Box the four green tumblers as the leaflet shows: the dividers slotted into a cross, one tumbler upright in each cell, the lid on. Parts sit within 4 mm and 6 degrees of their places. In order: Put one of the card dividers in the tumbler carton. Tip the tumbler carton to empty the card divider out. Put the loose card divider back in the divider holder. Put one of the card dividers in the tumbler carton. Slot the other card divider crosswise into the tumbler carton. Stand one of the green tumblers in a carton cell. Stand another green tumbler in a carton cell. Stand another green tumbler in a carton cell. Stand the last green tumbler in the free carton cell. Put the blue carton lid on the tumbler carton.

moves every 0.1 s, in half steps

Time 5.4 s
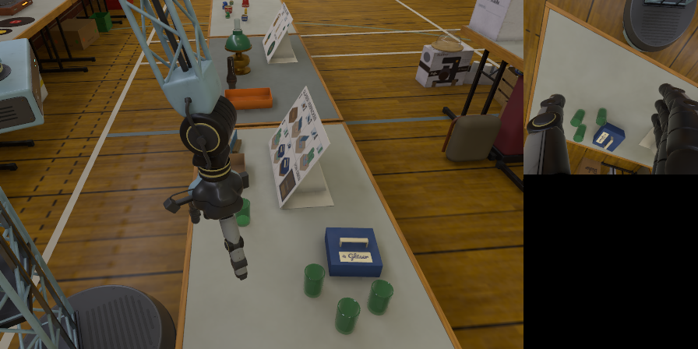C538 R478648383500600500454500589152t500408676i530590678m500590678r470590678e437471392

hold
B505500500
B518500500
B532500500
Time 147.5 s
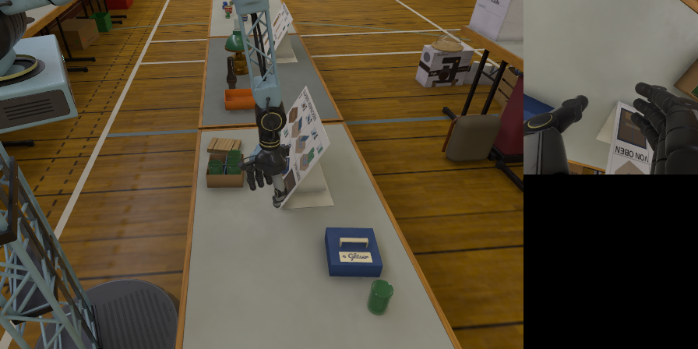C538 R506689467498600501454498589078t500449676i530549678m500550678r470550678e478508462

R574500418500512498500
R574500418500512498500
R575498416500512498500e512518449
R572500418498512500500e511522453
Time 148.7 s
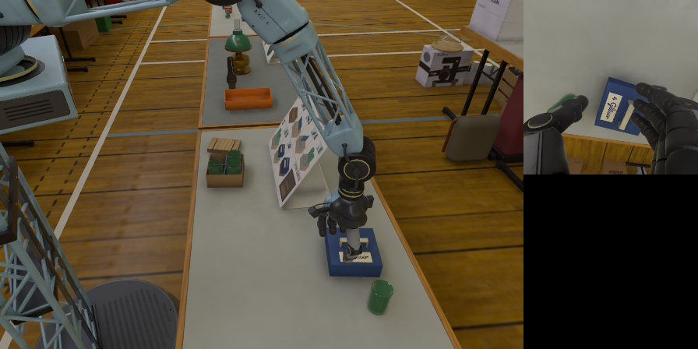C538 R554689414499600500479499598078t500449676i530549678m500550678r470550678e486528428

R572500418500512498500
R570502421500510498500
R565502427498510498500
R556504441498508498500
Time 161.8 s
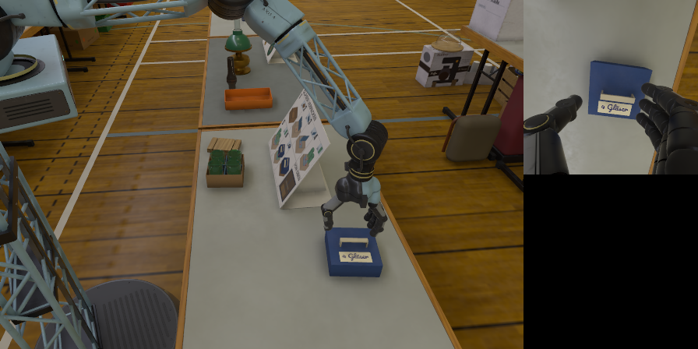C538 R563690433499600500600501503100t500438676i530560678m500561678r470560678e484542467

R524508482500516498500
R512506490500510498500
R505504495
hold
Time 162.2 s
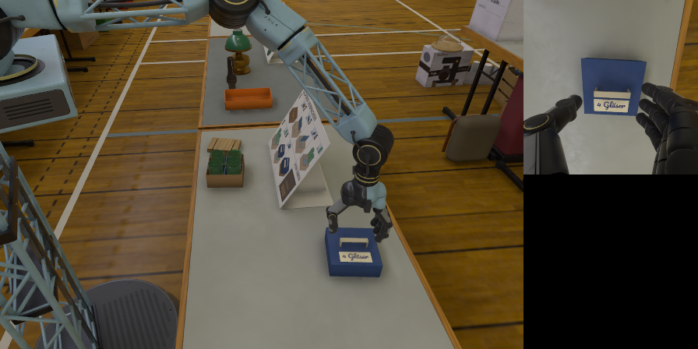C538 R565692431500600500600500496100t500438676i530560678m500561678r470560678e485546465

hold
hold
R502512498t500503500i500497500m500497500r500497500
R503526496t500507500i500494500m500494500r500493500
R503542496t500510500i500490500m500490500r500490500
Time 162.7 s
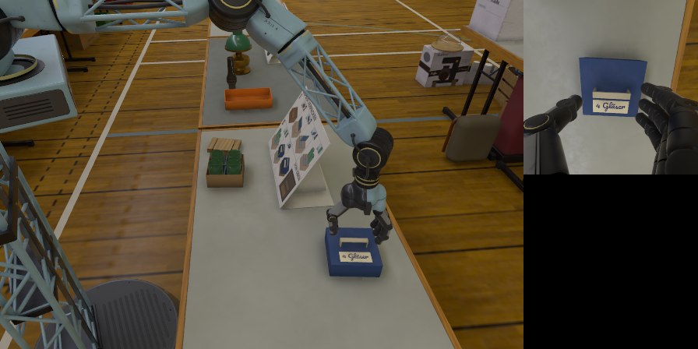C538 R566693431500600500600500496098t500439676i530559678m500560678r470559678e485549464

R504548499t500510500i500489500m500489500r500489500
R500542498i500488500m500488500r500489500
R500526498t500505500i500495500m500495500r500495500
Rt500499500i500495500m500501500r500495500
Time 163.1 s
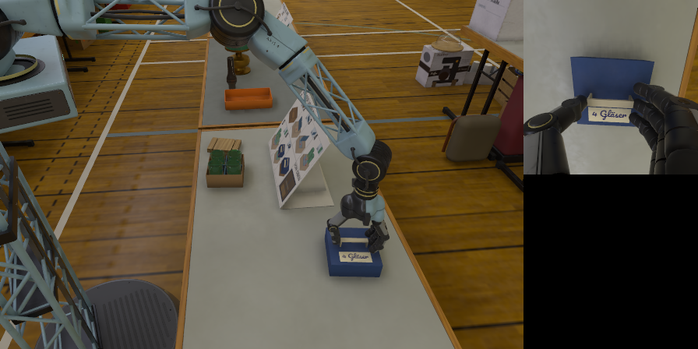C538 R566703431499600500600501497077t500448676i530545678m500548678r470546678e486556461

Rt500506499i500498499m500497499r500498499
Rt500519497i500491499m500490499r500491499
Rt500531494i500486498m500482498r500486498
R500500500t500532493i500486498m500480498r500486498
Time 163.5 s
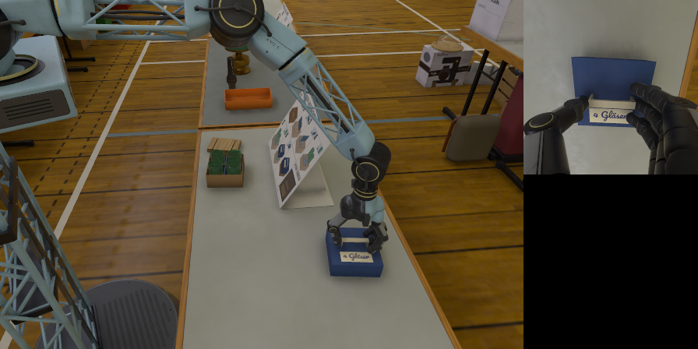C538 R566703431500600500600500496074t500454675i530538677m500551678r470538677e486556461

Ri500487497m500472496r500487497
Rt500520496i500493499m500473497r500493499
Rt500512498i500499501m500475498r500499501
R500500500t500506500i500505502m500479499r500505502
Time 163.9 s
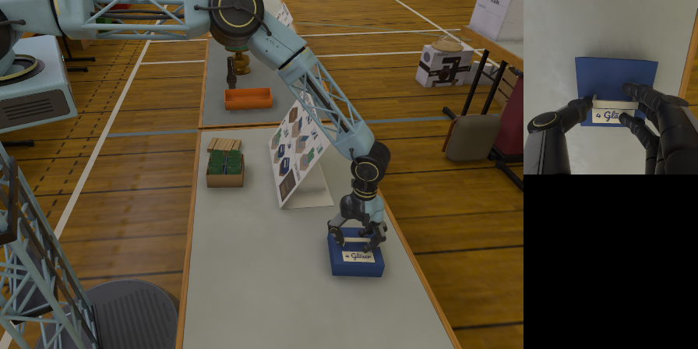C538 R566703431500600500600500496072t500459675i530527676m500554678r470527676e486556461

R500488500t500502500i500508502m500482499r500508502
R495474503500502500500t500501500i500507501m500483499r500507501
R475460514498512500500t500502500i500506501m500485499r500506501
R448456527498524500500t500503500m500487499e487434557
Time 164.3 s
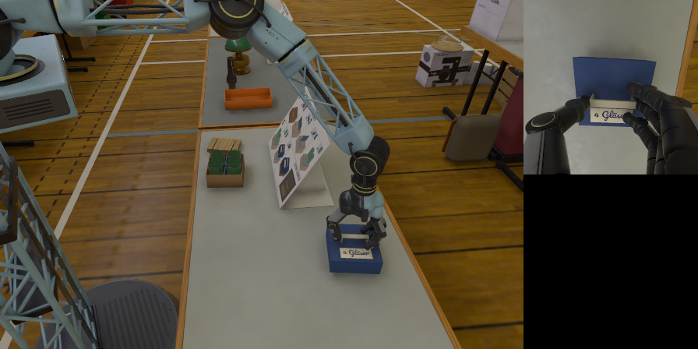C538 R564698431501600500600499493074t500454676i530535677m500551679r470535677e485550464

R423462543500530500500e479424569
R407476550500530502500t500504499i500502500m500489499r500502500
R403482553500530502500t500506499i500501500m500488499r500501500
R403484551500528502500t500507499i500499500m500487499r500499500
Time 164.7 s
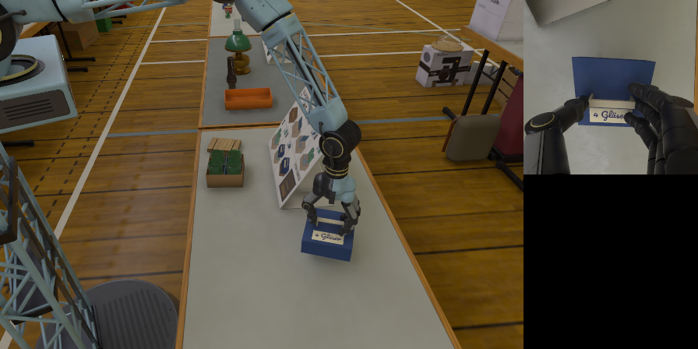C538 R549693440501600500596499474075t500452676i530537678m500550679r470537678e480534477

R401484553500528502500t500510499i500498500m500485499r500497500
R401484553500530502500t500511498i500497499m500484498e467448555
R403484553500530502500t500511499m500486499e466450551
R403484553500530502500t500510499i500499500m500487499e468452543
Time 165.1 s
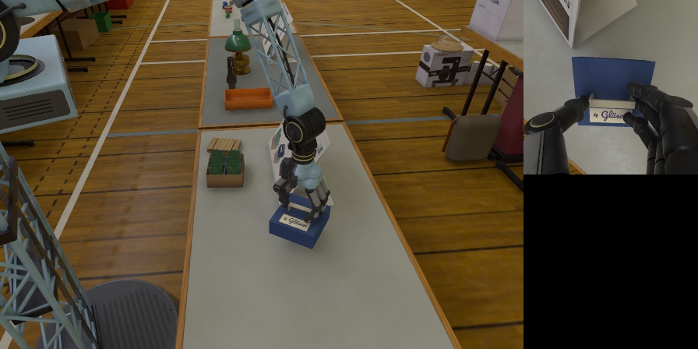C538 R525689453502600499587498451074t500453676i530535677m500549679r470535678e474521487

R404484555500530502500t500507500i500501501m500488499r500501500e466452542
R407484560502530502500t500506500i500502501r500502500e466456540
R411482565502530502500t500505500m500489499e464462542
R413482571500530502500i500502500r500502500e458464549
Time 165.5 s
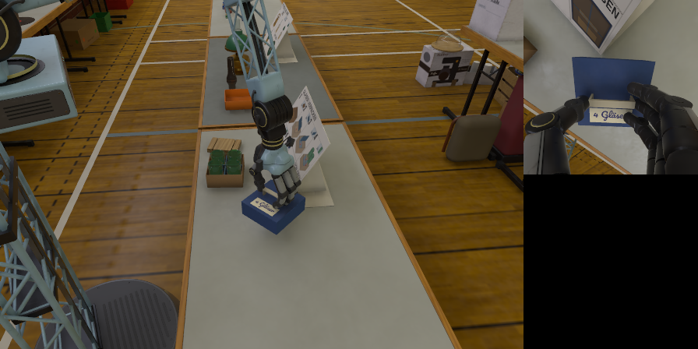C538 R505685465501600500574499432074t500452676i530536678m500550679r470536678e467510495

R419482576500530502500i500501500
R424484579500530502500t500507499m500488499r500500499
R430484582500530502500t500509499i500498500m500485499r500499500
R435482587500530502500t500510499m500485498r500498500e436480571
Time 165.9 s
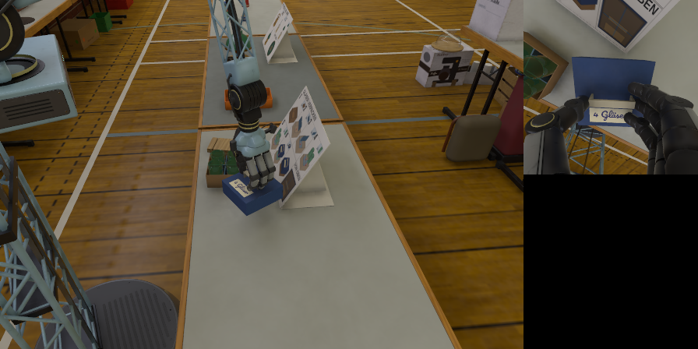C538 R489681482501600499556499417074t500452676i530537678m500550679r470536677e457503506

R438482592500528502500i500498499e429484576
R440484594500528502500m500487499e425486573
R442484593500530500500t500508499e422488571
R442482593500530500500t500507499i500501500m500488499r500501500e416488570
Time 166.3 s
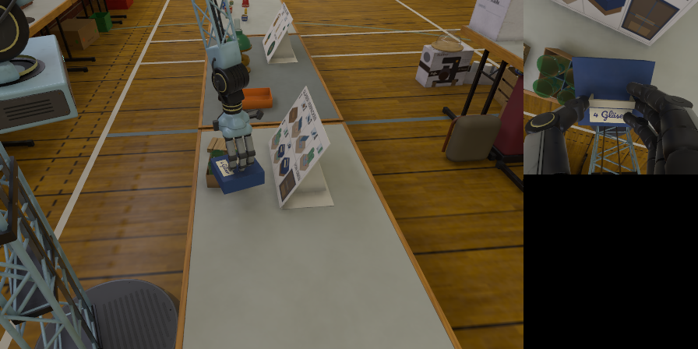C538 R476678502500600499536499407074t500452676i530534677m500549679r470535678e441500521

R443482595500528500500e412490567
R444484593500528500500t500506499i500502500e409492564
R445490587500528500500r500501500e412498559
R446498581500526502500t500507499e419508554
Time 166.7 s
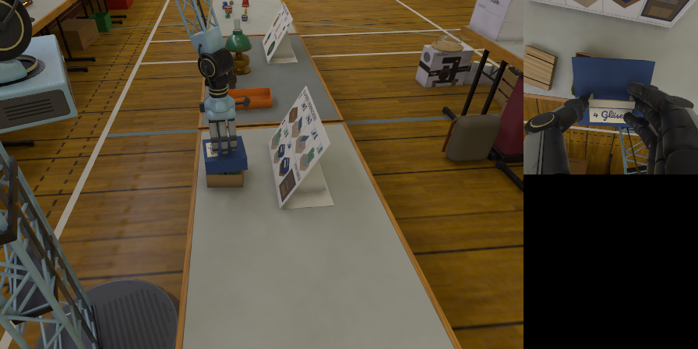C538 R464674522500600499516499401074t500452676i530536677m500549679r470536678e422498535

R453512566500524502500t500509499i500499500m500486498r500499500e439518543
R463522548500520500500t500510499i500498500m500485498e460522531
R476520528500512500500t500511499e481518517
R488512512502506500500m500487498e495510507
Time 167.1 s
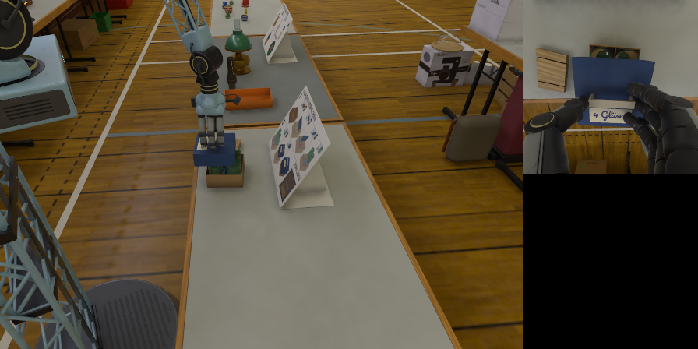C538 R456678533499600498501498400074t500452676i530535677m500549679r470535678e412502542

R495506505502504500500t500509499e500504502
Rt500508499i500501500m500488499
Rt500507499r500501500
R500500500t500506499i500502500m500488499
Rr500502500
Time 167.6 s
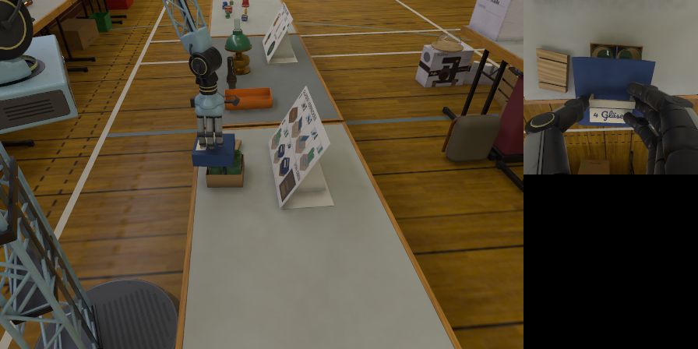C538 R455679534499600499500499400074t500452676i530535677m500550679r470535678e412503543

hold
R500498498t500508499i500499500m500487499r500499500
R509498494501500496500t500510499m500485498
R522500490503500494500i500498500r500498500
R529508485505500493500m500486499
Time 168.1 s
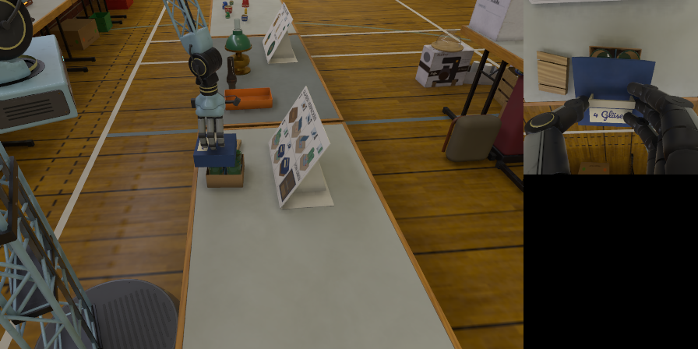C538 R457679533502600500500500400074t500452676i530535677m500549679r470535678e414502541

R534518482508500491500t500509499m500487499
R523526484506500491500t500508499i500501500m500488499r500501500
R508530491503502494500t500507500
R500526500503500496500t500506500m500488499r500502500
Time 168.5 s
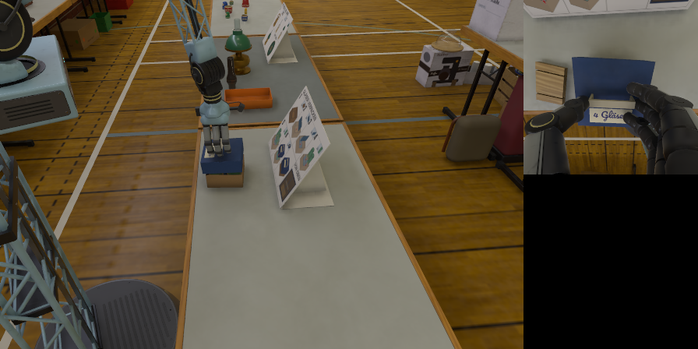C538 R462683530506600503500504400074t500452676i530535677m500550679r470535678e423505537

R503520505
R507512505500500502500t500507499
R507508505497500504500t500509499m500486498r500499500
R509508508495500505500t500510499i500499500m500485498r500498500e523504488
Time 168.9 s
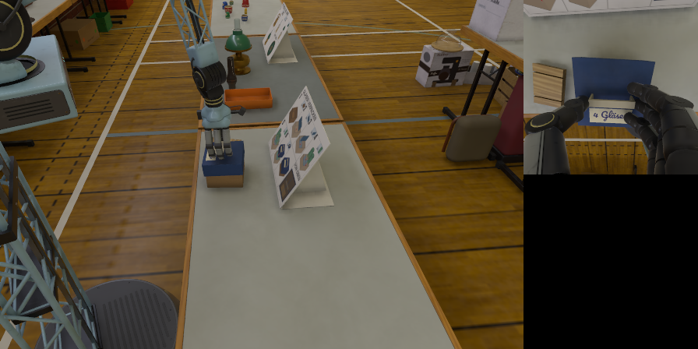C538 R463687531506600503499503400074t500452676i530535677m500549679r470536678e426508537

R504510511495500507500m500486498e511510498
R505510507493500507500m500487499r500499500e506514503
R504516501t500508499e508516501
R502522498t500507499i500501500m500488499r500501500e515518497
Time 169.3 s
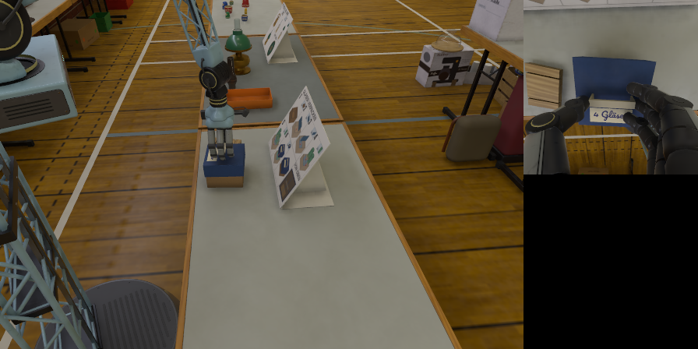C538 R464690532502600499500499400074t500453676i530535677m500550678r470535678e427511538

R498520498t500506499r500502500e517518495
R500514500i500502500e515510495
R500508500t500505499m500489499e511508496
Rt500507499m500488499e505502497
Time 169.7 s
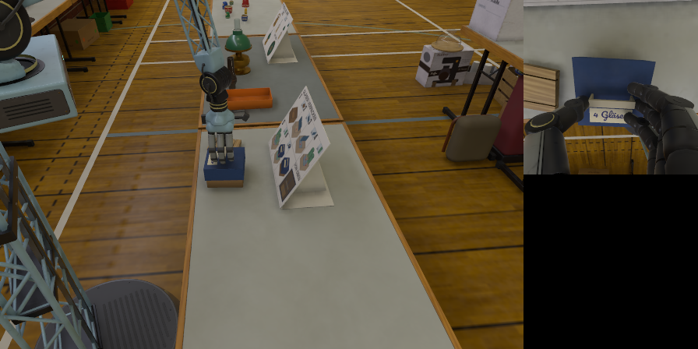C538 R464694532502600499500499400074t500452676i530536677m500550678r470536678e430514537

Rt500509499i500499500m500485498r500499500
Rt500511499i500498500m500484498r500498500
R500500500t500508499m500488499
Rt500503500i500501500m500496500r500500499
R500498500t500499500m500501500r500502500
Ri500502500
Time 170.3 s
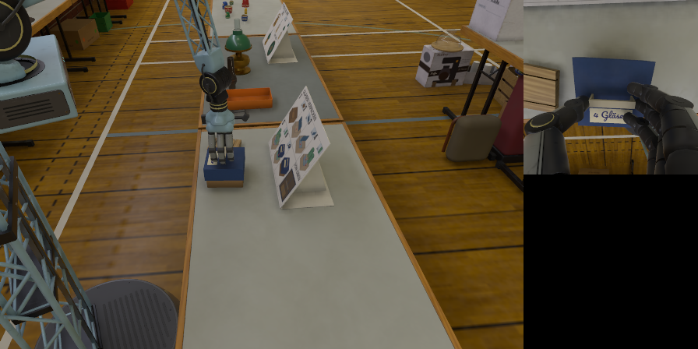C538 R464694532502600499500499400075t500452676i530535677m500550678r470535677e430513537

R500496500t500498500i500502500m500501500r500503501
Ri500503500
R500496500t500496500i500504500m500503500r500504500
R498486498t500493500i500510501m500507500r500509500
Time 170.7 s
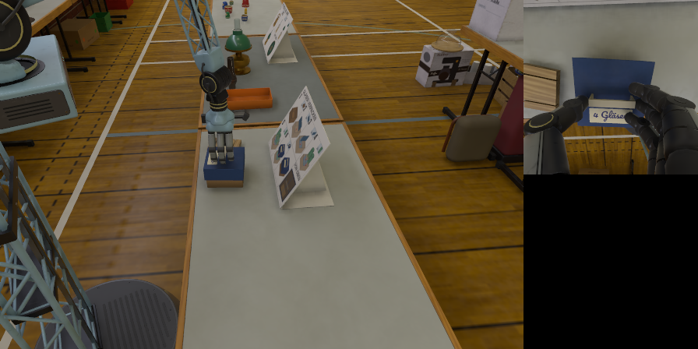C538 R464693532502600499500499400079t500450676i530539677m500552678r470538678e429513537

R498468498t500490500i500516501m500510500r500516500
R495442495t500489500i500517501m500511500r500518501
R488420490t500491500i500514500m500509500r500515500
R474416475t500495500m500504500
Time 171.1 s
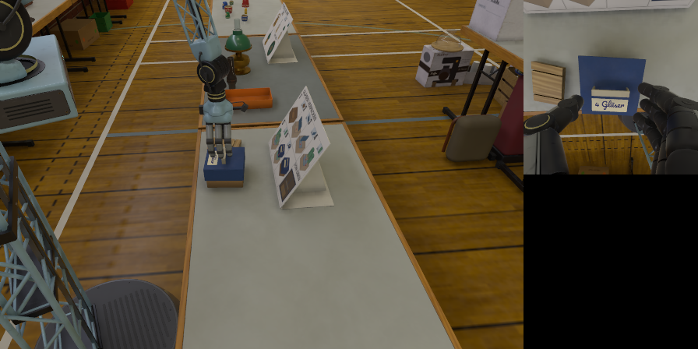C538 R463682531502600499500499400102t500439676i530556678m500564679r470557679e425503535

R462424464
R460442462i500502500m500498500
R465458467
R474474475m500497500
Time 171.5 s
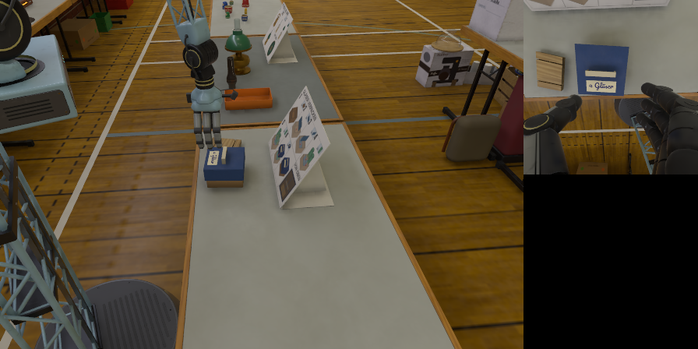C538 R456669524503600499500499400104t500437676i530560678m500565679r470560678e423487528

R485484485m500497500
R494494491
hold
hold
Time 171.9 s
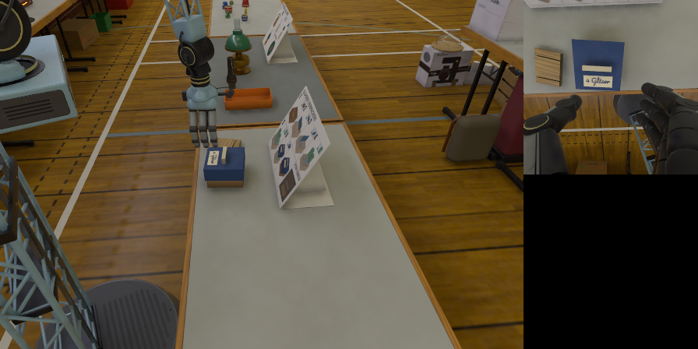C538 R453666522502600499499499400101t500437676i530560678m500562679r470560678e423485526

R500500500
hold
hold
hold
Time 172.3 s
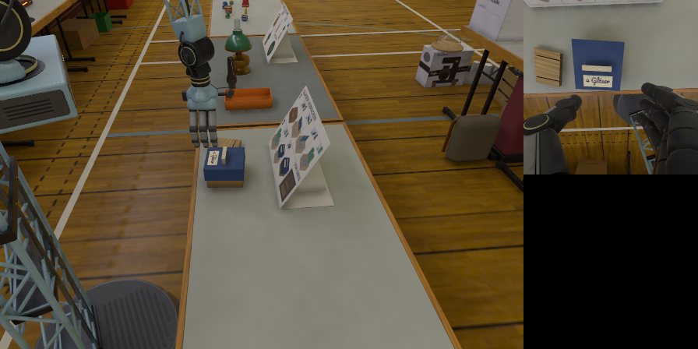C538 R453666522502600499500499400101t500437676i530560678m500562679r470560678e423485526

hold
hold
hold
hold
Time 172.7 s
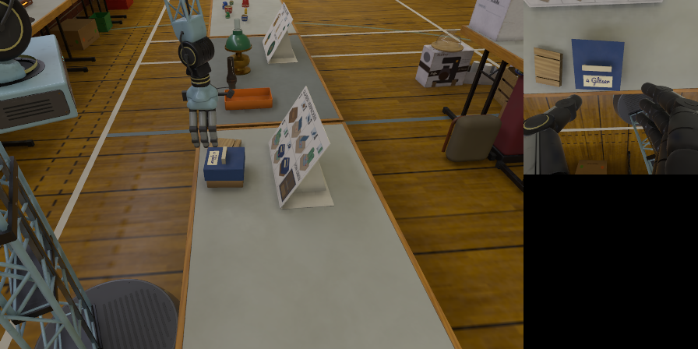C538 R453666522502600499500499400101t500437676i530560678m500562679r470560678e423485526

hold
hold
hold
hold
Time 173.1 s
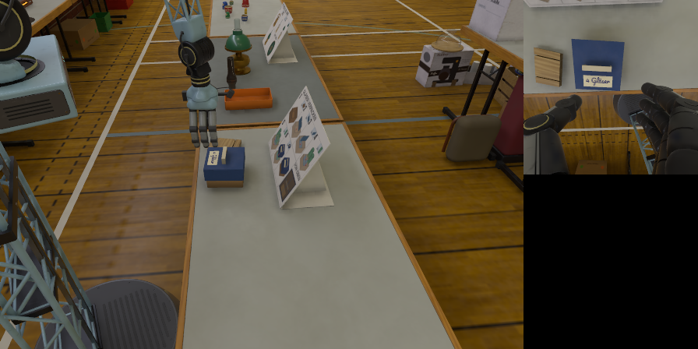C538 R453666522502600499500499400101t500437676i530560678m500562679r470560678e423485526

done
